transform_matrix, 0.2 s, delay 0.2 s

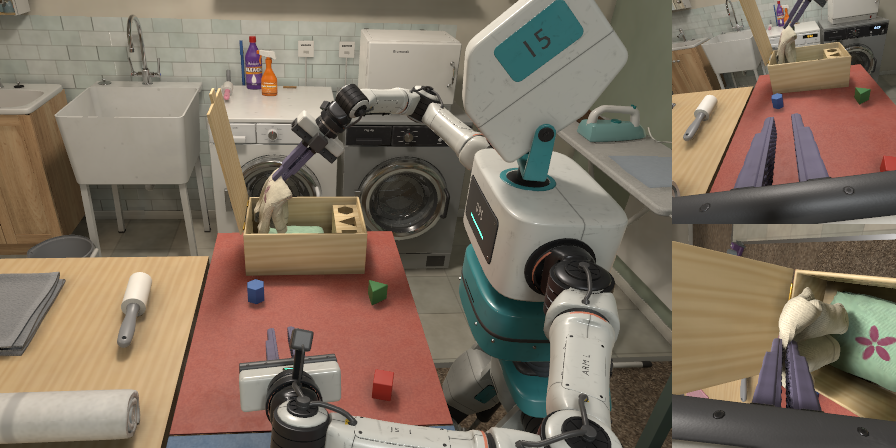R 565 -281 224, 66 5 -75, -75 -5 -66, 5. L 512 268 204, 17 -94 -31, -98 -17 0, 20. Base. Camera 445 893 773, -2 -87 -50, -100 0 3
right matrix: 0.072 -0.747 0.660 0.565 -0.997 -0.053 0.049 -0.281 -0.001 -0.662 -0.749 0.224; gripper: 0.005
left matrix: 0.052 -0.985 0.166 0.512 -0.302 -0.174 -0.937 0.268 0.952 -0.001 -0.307 0.204; gripper: 0.020
base: 0.000 0.000 0.000

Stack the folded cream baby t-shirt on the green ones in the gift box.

right matrix: 0.073 -0.747 0.661 0.576 -0.997 -0.053 0.050 -0.280 -0.002 -0.663 -0.749 0.211; gripper: 0.004
